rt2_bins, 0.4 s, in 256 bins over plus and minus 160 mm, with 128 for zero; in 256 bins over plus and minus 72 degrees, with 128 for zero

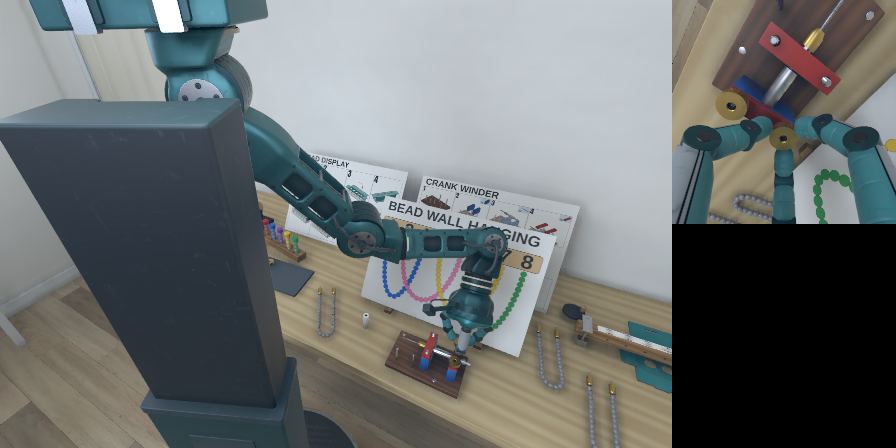R 88 -454 81, 1 0 -100, 95 -30 1, 24, tips 0 -21 152, 17 10 152, -18 10 152. Base. Camera -426 -240 738, 83 10 -56, 10 -99 -3

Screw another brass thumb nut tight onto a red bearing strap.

0 128 128 127 128 129 214 204 128 126 129 131 129 128 127 128 129 128 128 128
